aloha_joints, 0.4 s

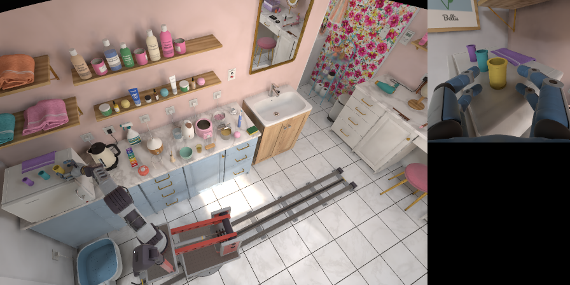R joints 63 9 110 111 41 -34, 738 -511 520, 89 -42 -16, -43 -90 0, 65, tips 19 -40 147, 18 40 146, -18 40 147, -18 -40 146. Torso joints 312. Base. Camera 29 468 1765, -18 -57 -80, -95 31 -1
[1.107, 0.152, 1.918, 1.933, 0.711, -0.588, 0.51, 0.019, -0.040, 0.147, 0.018, 0.040, 0.146, -0.018, 0.040, 0.147, -0.018, -0.040, 0.146, 0.312, 0.000, 0.000, 0.000]

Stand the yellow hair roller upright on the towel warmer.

[1.259, 0.030, 1.970, 1.755, 0.823, -0.439, 0.52, 0.019, -0.041, 0.147, 0.018, 0.041, 0.146, -0.018, 0.040, 0.147, -0.018, -0.041, 0.146, 0.312, 0.000, 0.000, 0.000]
